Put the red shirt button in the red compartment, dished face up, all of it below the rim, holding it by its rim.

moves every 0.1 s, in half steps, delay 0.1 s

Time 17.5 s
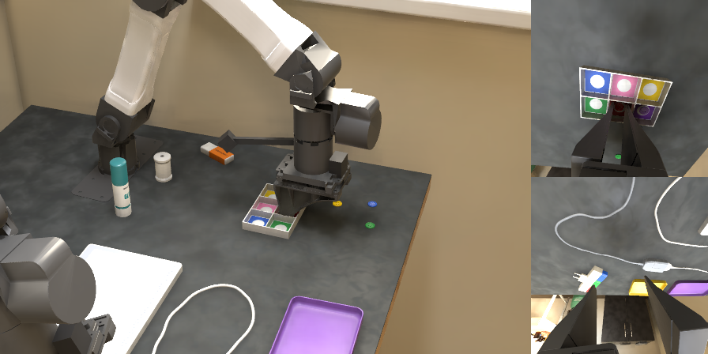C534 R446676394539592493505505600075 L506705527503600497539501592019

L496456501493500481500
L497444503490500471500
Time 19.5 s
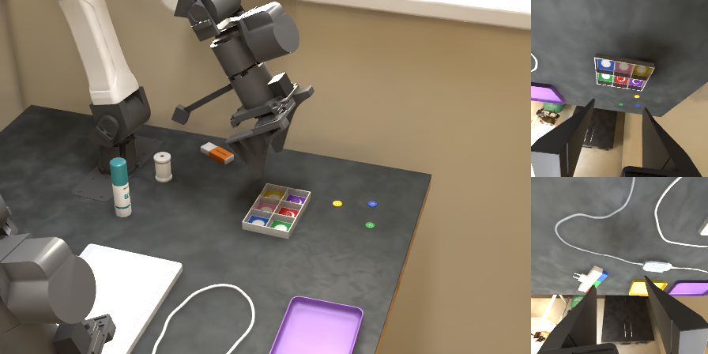C534 R446676394539592493505505600075 L500683530546586480539500592075

hold
hold
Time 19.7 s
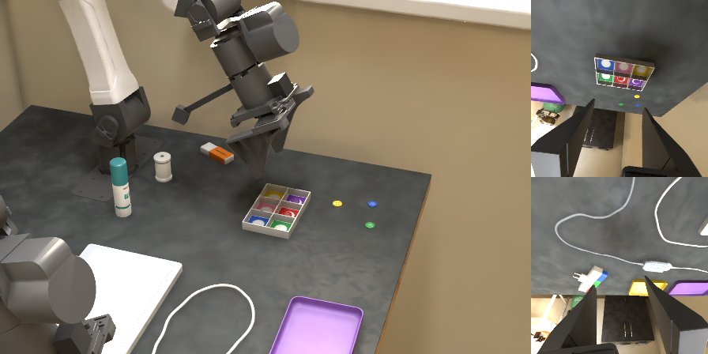C534 R446676394539592493505505600075 L500683530546586480539500592075

hold
hold
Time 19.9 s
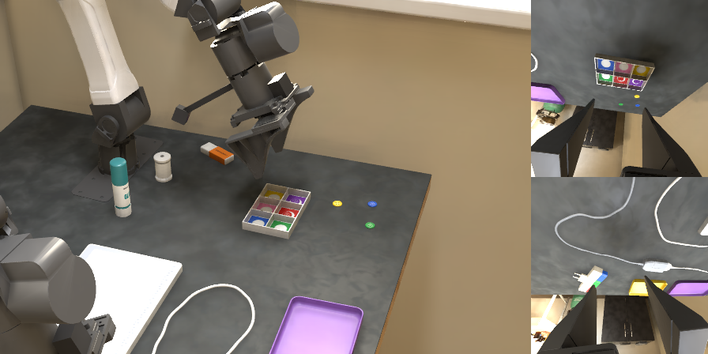C534 R446676394539592493505505600075 L500683530546586480539500592075

done
